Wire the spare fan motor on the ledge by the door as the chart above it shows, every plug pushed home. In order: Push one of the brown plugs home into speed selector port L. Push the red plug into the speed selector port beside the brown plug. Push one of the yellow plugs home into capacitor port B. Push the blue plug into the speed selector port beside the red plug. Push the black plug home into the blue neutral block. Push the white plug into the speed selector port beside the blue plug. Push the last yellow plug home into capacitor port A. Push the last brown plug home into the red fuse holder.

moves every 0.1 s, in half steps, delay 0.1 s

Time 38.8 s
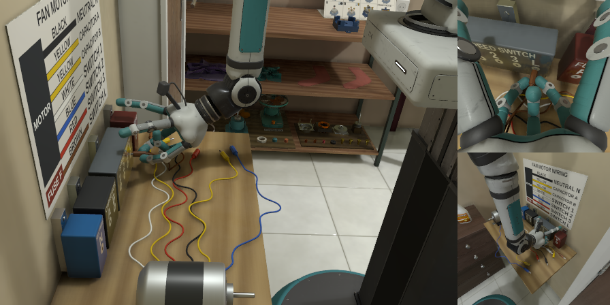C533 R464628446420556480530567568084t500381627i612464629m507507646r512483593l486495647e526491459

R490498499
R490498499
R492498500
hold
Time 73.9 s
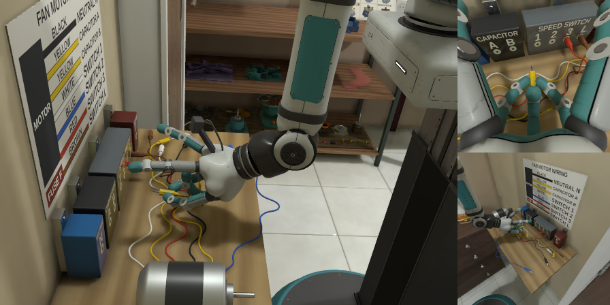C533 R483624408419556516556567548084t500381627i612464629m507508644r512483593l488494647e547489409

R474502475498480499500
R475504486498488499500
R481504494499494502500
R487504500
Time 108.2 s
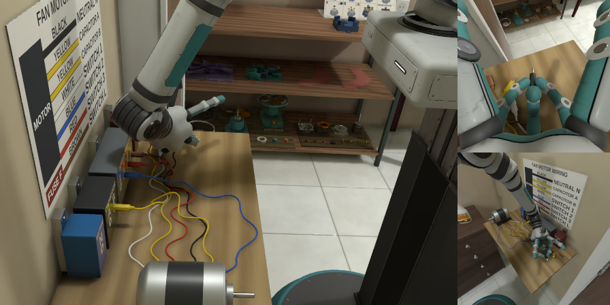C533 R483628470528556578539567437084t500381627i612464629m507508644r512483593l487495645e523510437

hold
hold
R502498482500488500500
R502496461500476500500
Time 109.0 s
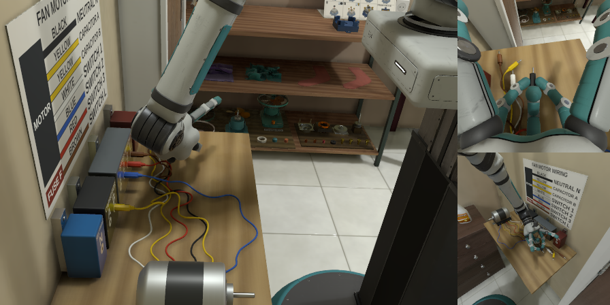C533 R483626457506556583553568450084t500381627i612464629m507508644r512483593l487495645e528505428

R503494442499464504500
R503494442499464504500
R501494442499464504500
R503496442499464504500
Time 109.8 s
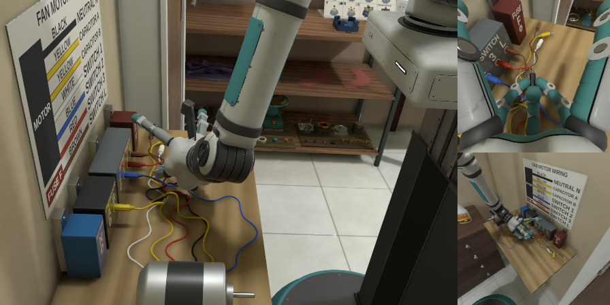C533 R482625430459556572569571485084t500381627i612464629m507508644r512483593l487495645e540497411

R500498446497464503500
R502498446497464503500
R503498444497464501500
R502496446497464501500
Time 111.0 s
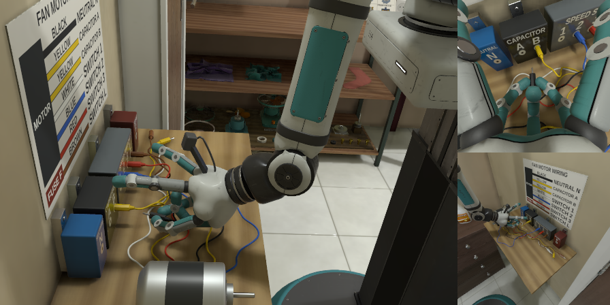C533 R479625390418555514556574537084t500381627i612464629m507508645r512483593l487496645e551492402

R495498450496466501500
R491498455496470501500
R487502467498476499500
R486504479498484499500
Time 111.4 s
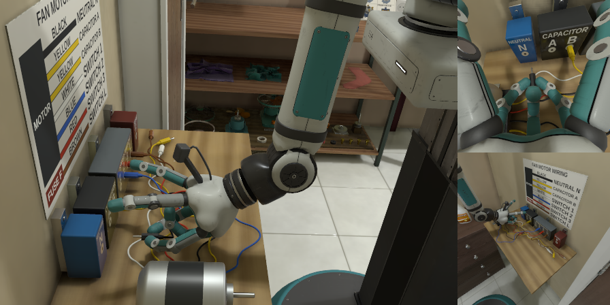C533 R478625379417555492546575548084t500381627i612464629m507508645r512483593l487496645e550492404

R487506490497492501500
R486504498
R493502502500498500500
R499498502
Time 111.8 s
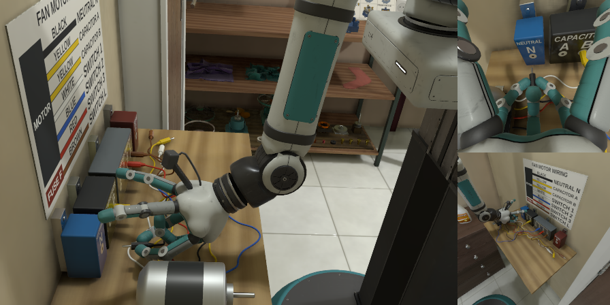C533 R474626376418555487543576550084t500381627i612464629m507508645r512483593l487496645e547494405

hold
hold
hold
R496498501500512500500
R489498496500520500500
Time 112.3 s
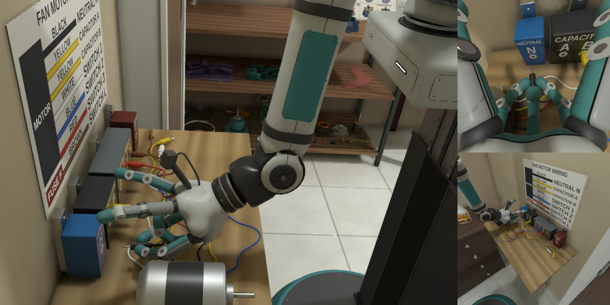C533 R474626376418555487543575550084t500381627i612464629m507508645r512483593l487496645e547494405

R485498495500514500500
R485498500
R486500504
R487502502
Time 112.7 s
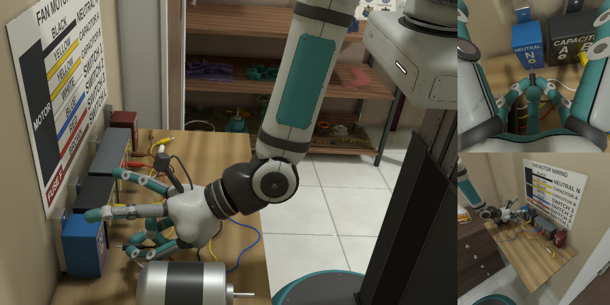C533 R471626375417556495548575546084t500381627i612464629m507508645r512483593l487496645e548496403

R487502500
R492502500
R492500500
R491500501
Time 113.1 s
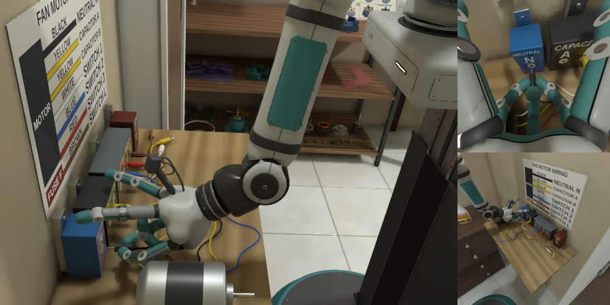C533 R468627375417556495548575546084t500381627i612464629m507508645r512483593l487496645e546497404

R493500502
R495500503
hold
hold
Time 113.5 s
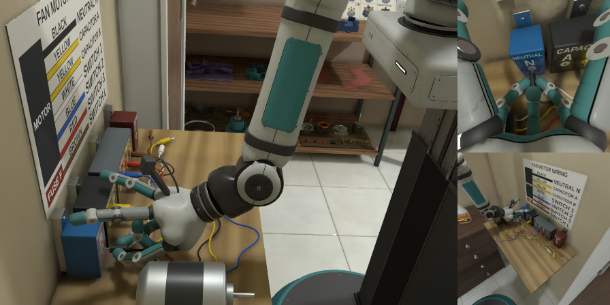C533 R466628375417556495547575546084t500381627i612464629m507508645r512483593l487496645e545498404

hold
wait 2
R497496501
R496496501
R493496502
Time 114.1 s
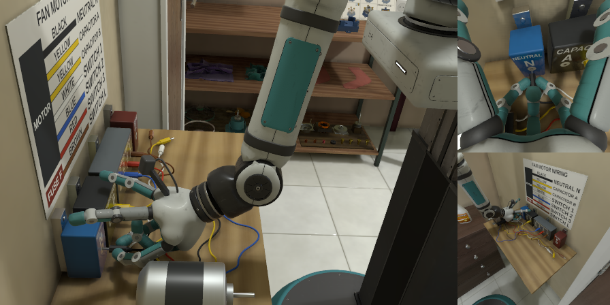C533 R466628375417556495547575546084t500381627i612464629m507508645r512483593l487496645e545498404

R491496501
hold
hold
hold
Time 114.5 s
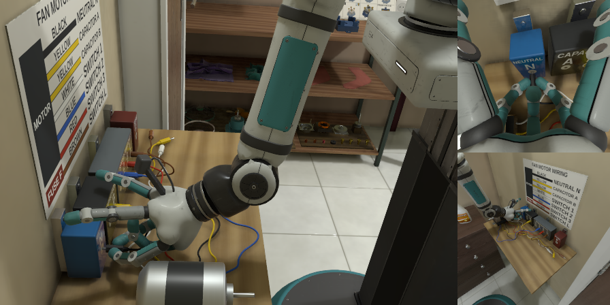C533 R464628375417556495547575546085t500381627i612464629m507509645r512483593l487497645e545498405

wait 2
Rm503505500l494498500
hold
Rm503505500
Rm504505500l495498500
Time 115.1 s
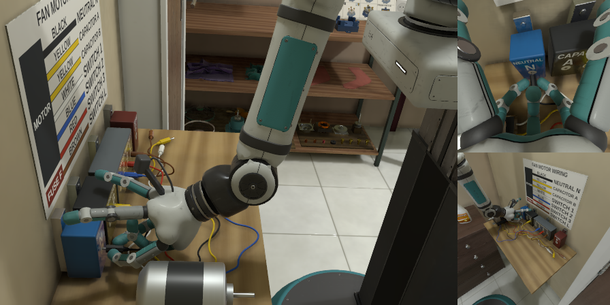C533 R464628375417555495547575546087t500381627i612464629m508511644r512483593l484496645e545498405

Rm503504501l499499501
Rm501502501l501500501
Rm500500502
Rl502500501
Rm499499501
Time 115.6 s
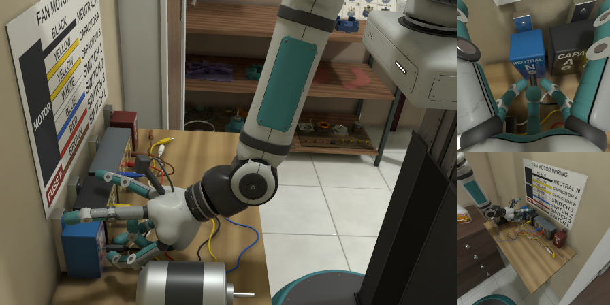C533 R464628375417555495547575546090t500381627i612464629m512516646r512483593l481495646e545498405

hold
Rl501500500
hold
R503498503
R511500504499492502500
R520500504499484502500
R524500505500482500500
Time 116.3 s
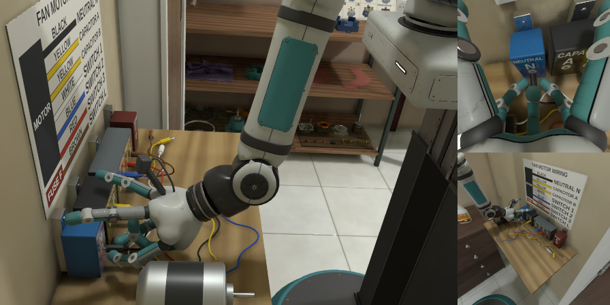C533 R465628375417555493546575547090t500381627i612464629m511515647r512483593l483494646e545498405

R522500505498482499500
R518500503498486499500
R511500504500490500500
R508498502
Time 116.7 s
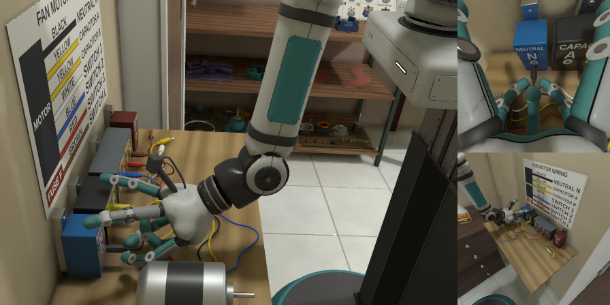C533 R469628375419555482540576552090t500381627i612464629m511515647r512483593l483494646e544497407

hold
hold
hold
Rm497495500l506502500
hold
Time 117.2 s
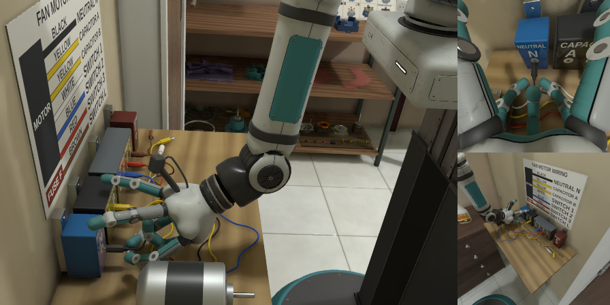C533 R470629375419555481539576553089t500381627i612464629m511515647r512483593l483494646e544496407

Rm497495500
Rm496495500l506502500
Rm496495499l506502499
Rm496495498l506502499
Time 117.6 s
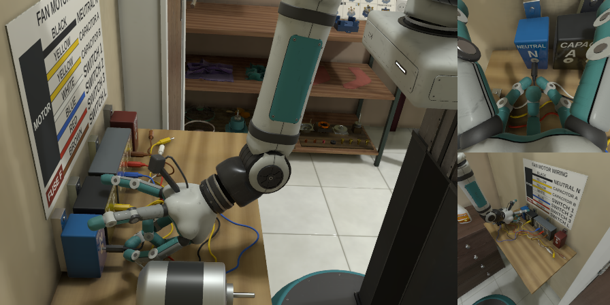C533 R470629375419555481539576553085t500381627i612464629m507509647r512483593l489497647e544496407

Rm496495497
Rm494493496l506502497
Rm493492495l508502495
Rl509503494
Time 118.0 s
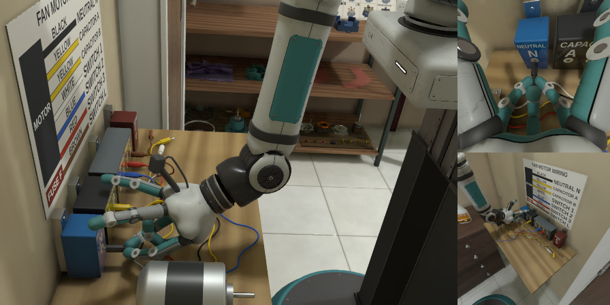C533 R470629375419555481539576553083t500381627i612464629m506507647r512483593l492497647e544496407

Rm491492493l510504493
Rm490492493l511506493
Rm489493493l511507493
hold
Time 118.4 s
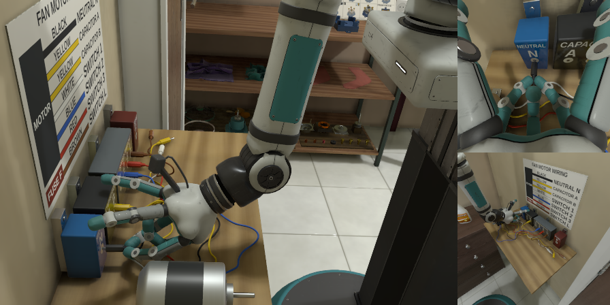C533 R470629375419555481539576553082t500381627i612464629m505506646r512483593l492496646e544496407

R497498501
R494496500
R490496499
R485494500
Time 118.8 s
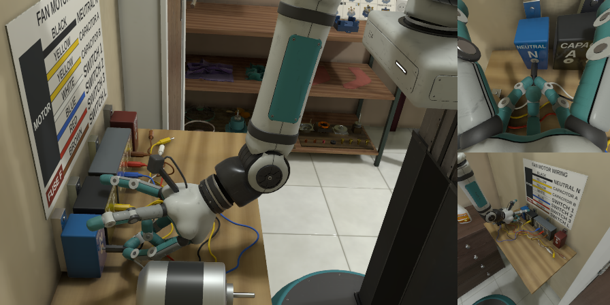C533 R470629375419555481539575553083t500381627i612464629m504507647r512483593l491498647e544496407

R484494499m499495497l505500497
R482494498m500493496l509499495
R479494500m501490495l512498494
R481496500m501487494l514499493
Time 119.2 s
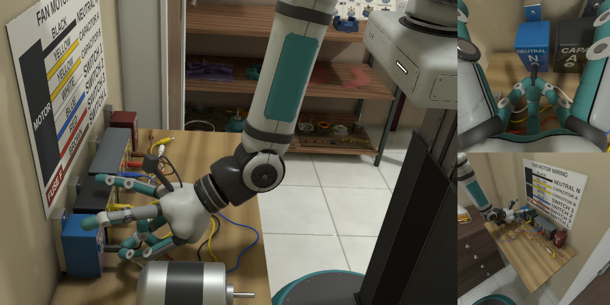C533 R468628375419556481539575553083t500381627i612464629m504508646r512483593l491497647e543497408

R484496499m500487494
Rm501488496
hold
R483492501
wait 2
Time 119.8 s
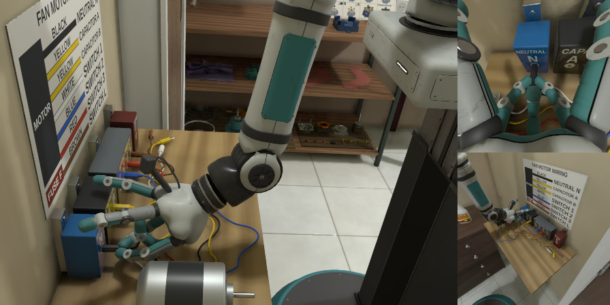C533 R467629375420556481539575554082t500381627i612464629m505506646r512483593l492495647e542497408

Rm503505501l494498501
hold
Rm504504501
Rm508501500l495496500
Rm509501500l495497500
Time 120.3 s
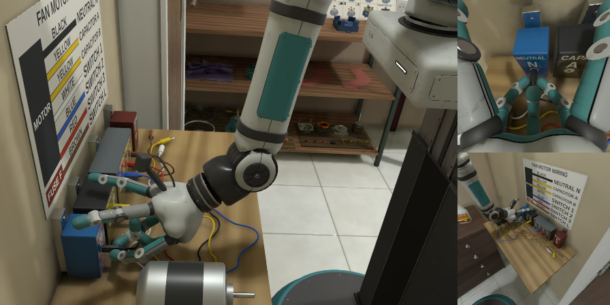C533 R464628375419555481539575553086t500381627i612464629m508511647r512483593l486493648e542497409

Rm505504500l497499499
R506496502m501504500l499501499
Rm497503500l500502499
Rl500502500
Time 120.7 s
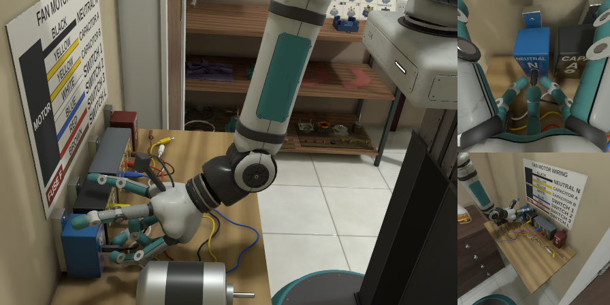C533 R465628375419555481539576553090t500381627i612464629m513514646r512483593l483492647e542497409

hold
hold
R505488504
R510478509
R513464525500508500500
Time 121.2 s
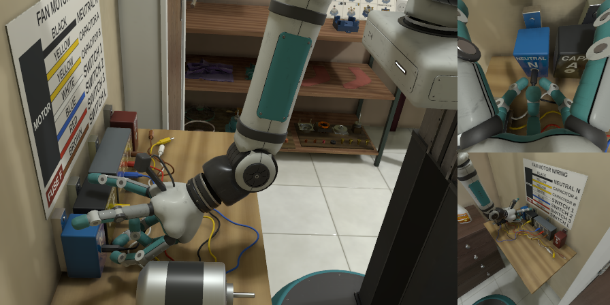C533 R465627375419555481539575553089t500381627i612464629m511515646r512483593l483494647e542496409

R515454545502516501500
R514446563504522501500
R512446577504528499500
R509454585504532499500
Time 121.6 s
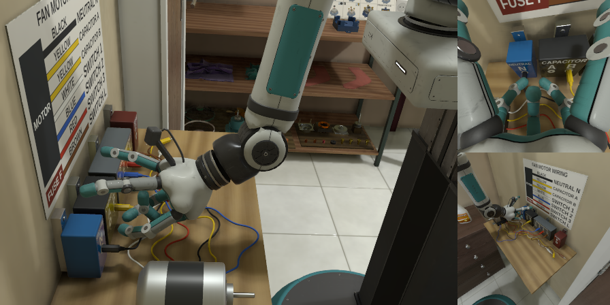C533 R468618384417555490544575549089t500381627i612464629m511515646r512483593l483494647e546487412

R510466589506536500500
R509478593506536500500
R509486593506536500500
R509492593507538498500
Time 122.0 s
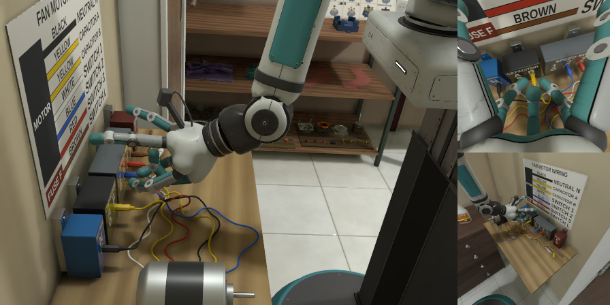C533 R469611401417555510554573541089t500381627i612464629m511515646r512483593l483494647e548479416

R511498593505538497500
R510504595505536497500
R508510595505536497500
R507522592505536497500
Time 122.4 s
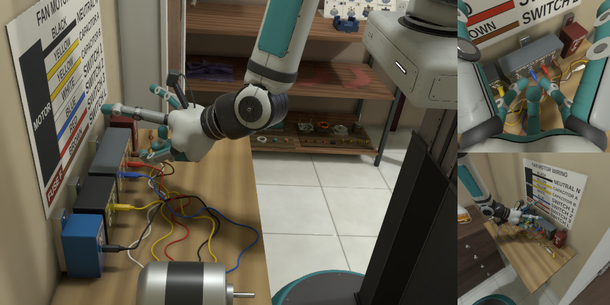C533 R471610425426556536566571525089t500381627i612464629m511515646r512483593l483494647e546479420

R508534588505534497500
R506544581505532497500
R506552575503530497500
R506548561503524499500
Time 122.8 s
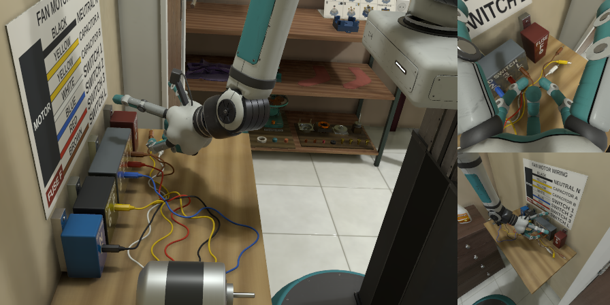C533 R473618445439556556572569510089t500381627i612464629m511515646r512483593l483494647e538485424

R505536545503516499500
R503524530501510498500
R504516522500508500500
R503510516500506500500
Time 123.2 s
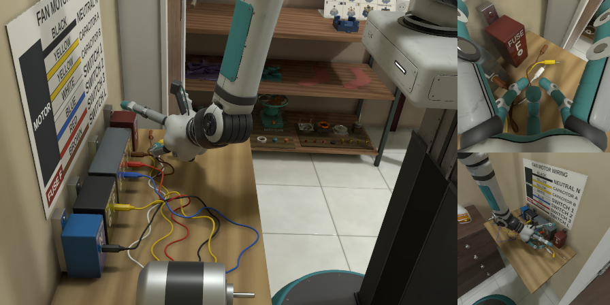C533 R474627455448556565574567500089t500381627i612464629m511515646r512483593l483494647e533494427

R501506509
R501502504
R503500503500500500500
hold
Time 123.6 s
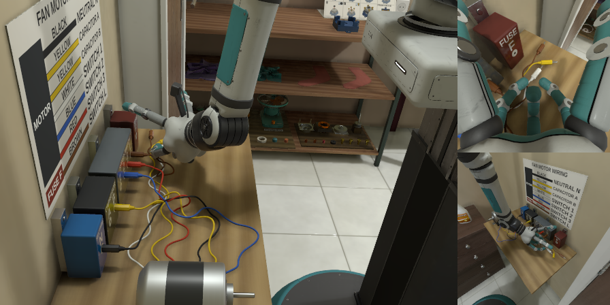C533 R474629457450556566574567498089t500381627i612464629m511515646r512483593l483494647e531495428

hold
hold
R497504510500502500500
R492512519
R489518522500502500500
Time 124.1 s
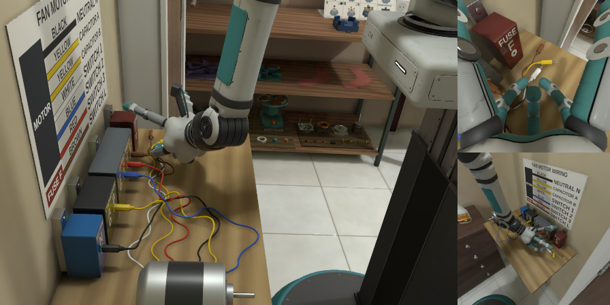C533 R474629458451556567574567498089t500381627i612464629m511515646r512483593l483494647e531496428

R492520520
R495520515
R498518512
R499516510503502499500
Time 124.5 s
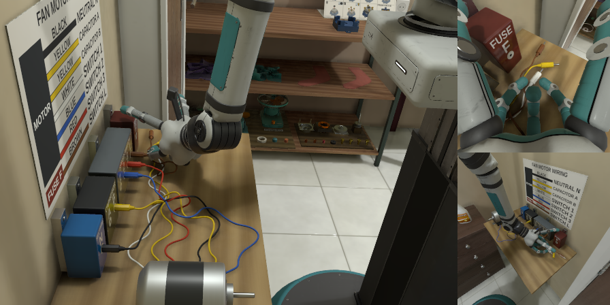C533 R472633461451556566574567498089t500381627i612464629m511515646r512483593l483492647e529500430

R499514510l499503500
R502508507
R506500502502504501500
R513498500l498502500
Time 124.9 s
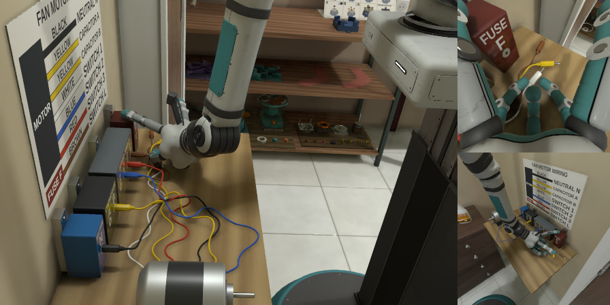C533 R472636462451556567574567498089t500381627i612464629m511515646r512483593l484493646e528502430

R516498501500504500500
R516498501
R516498501500504500500
R515498500
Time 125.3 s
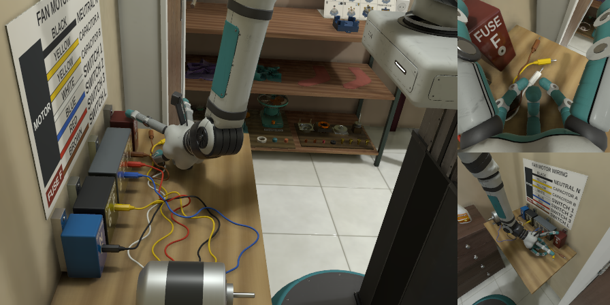C533 R474636462453556568574567496089t500381627i612464629m511515646r512483593l483494646e528502429

R510498501
hold
R504500501l501500500
R504500501500502500500
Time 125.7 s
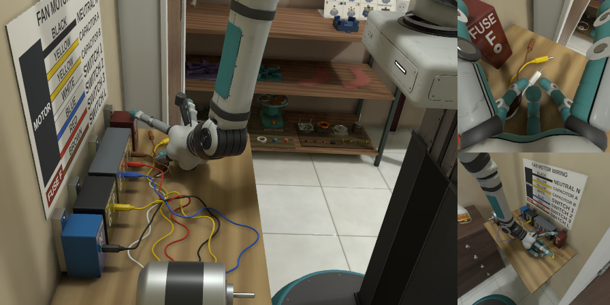C533 R476636462454556569574567495089t500381627i612464629m511515646r512483593l482495647e528502429

hold
R501498503
hold
hold
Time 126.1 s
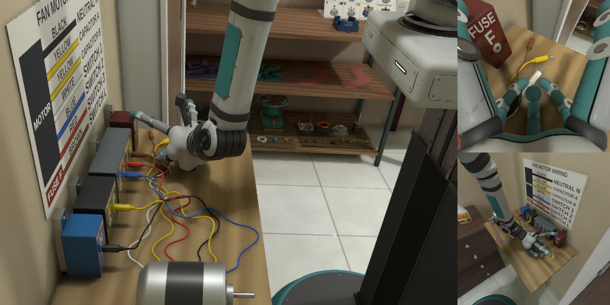C533 R476636462454556569574567495089t500381627i612464629m511515646r512483593l483494647e528502428

hold
R509498499500510500500
R514498496500522500500
R517498493500530500500
